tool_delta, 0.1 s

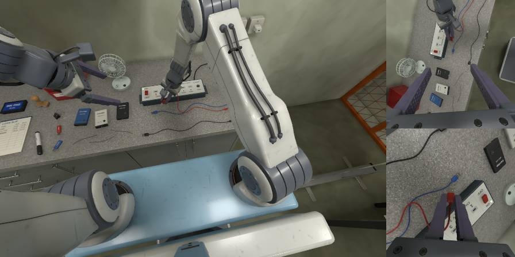R -141 622 504, -40 92 7, -78 -37 50, 14. L -241 344 321, 18 85 50, 48 37 -80, 80. Camera 726, 0 87 49, 100 0 0

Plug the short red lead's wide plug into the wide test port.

R477499491502485481486 L500500500
